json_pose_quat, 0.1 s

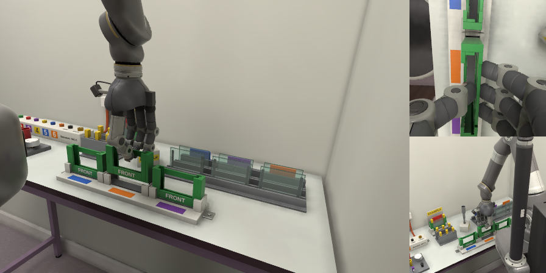R 425 142 110, 3 2 -100, 96 28 4, 0, tips 0 -12 175, 30 10 178, 0 10 178, -30 10 178. Camera 98 -325 328, 76 58 -30, 62 -78 7
{"arm": {"position": [0.425, 0.142, 0.110], "rotation": [0.007, 0.598, 0.801, 0.019], "gripper": 0.000, "thumb": [0.000, -0.012, 0.175], "index": [0.030, 0.010, 0.178], "middle": [0.000, 0.010, 0.178], "ring": [-0.030, 0.010, 0.178]}}

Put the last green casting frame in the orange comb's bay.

{"arm": {"position": [0.426, 0.142, 0.100], "rotation": [0.009, 0.598, 0.801, 0.023], "thumb": [0.000, 0.006, 0.166], "index": [0.030, -0.001, 0.173], "middle": [0.000, 0.001, 0.174], "ring": [-0.030, 0.000, 0.174]}}
